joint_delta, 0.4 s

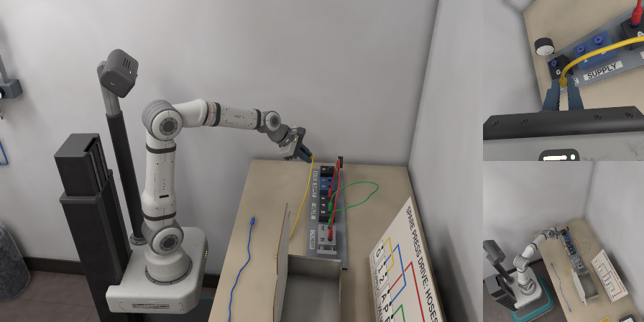R joints -33 3 110 -26 28 79, 550 268 113, 65 18 -74, -28 -85 -45, 11. Torso joints 222. Base. Camera 437 -1088 965, -8 84 -54, 100 7 -5

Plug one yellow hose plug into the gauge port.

R455599375364624443489 B500500500
